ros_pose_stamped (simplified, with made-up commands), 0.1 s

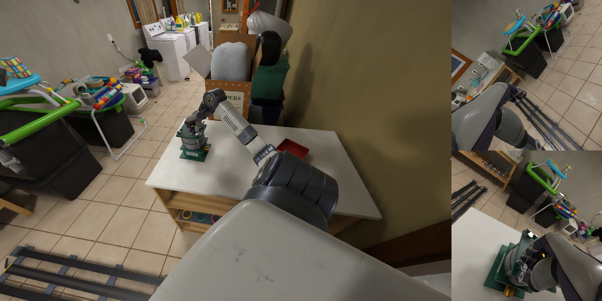R 523 -490 183, 0 0 -100, 98 19 0, 11, tips 15 32 125, 24 58 126, 6 56 126, -10 40 66, -21 39 59. L 625 -5 405, 0 0 -100, -100 0 0, 96, tips 15 12 123, 21 -106 124, 4 -106 125, -13 -107 122, -28 -104 102. Base. Head -58 46. Camera 92 -69 661, 37 -60 -72, -85 -52 0
right_pose: {position: {x: 0.5231, y: -0.4896, z: 0.1835}, orientation: {x: 0.635, y: 0.772, z: 0.001, w: 0.001}}
right_gripper: {position: 0.0108}
right_thumb: {thumb_x: 0.0152, thumb_y: 0.0316, thumb_z: 0.1247}
right_index: {index_x: 0.0238, index_y: 0.0584, index_z: 0.1255}
right_middle: {middle_x: 0.0062, middle_y: 0.0563, middle_z: 0.1260}
right_ring: {ring_x: -0.0100, ring_y: 0.0401, ring_z: 0.0663}
right_little: {little_x: -0.0211, little_y: 0.0388, little_z: 0.0592}
left_pose: {position: {x: 0.6249, y: -0.0051, z: 0.4051}, orientation: {x: 0.707, y: -0.707, z: 0.000, w: 0.000}}
left_gripper: {position: 0.0960}
left_thumb: {thumb_x: 0.0151, thumb_y: 0.0120, thumb_z: 0.1231}
left_index: {index_x: 0.0211, index_y: -0.1057, index_z: 0.1242}
left_middle: {middle_x: 0.0040, middle_y: -0.1062, middle_z: 0.1253}
left_ring: {ring_x: -0.0125, ring_y: -0.1069, ring_z: 0.1215}
left_little: {little_x: -0.0281, little_y: -0.1044, little_z: 0.1022}
base: {forward: 0.0000, left: 0.0000, turn_left: 0.000}
head: {pan: -1.020, tilt: 0.798}

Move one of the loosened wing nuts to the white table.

right_pose: {position: {x: 0.5231, y: -0.4897, z: 0.1834}, orientation: {x: 0.635, y: 0.772, z: 0.000, w: 0.001}}
right_gripper: {position: 0.0000}
right_thumb: {thumb_x: 0.0162, thumb_y: 0.0426, thumb_z: 0.1217}
right_index: {index_x: 0.0228, index_y: 0.0554, index_z: 0.1245}
right_middle: {middle_x: 0.0062, middle_y: 0.0533, middle_z: 0.1240}
right_ring: {ring_x: -0.0100, ring_y: 0.0401, ring_z: 0.0643}
right_little: {little_x: -0.0212, little_y: 0.0398, little_z: 0.0582}
left_pose: {position: {x: 0.6250, y: -0.0052, z: 0.4051}, orientation: {x: 0.707, y: -0.707, z: 0.000, w: 0.000}}
base: {forward: -0.0001, left: 0.0000, turn_left: 0.000}
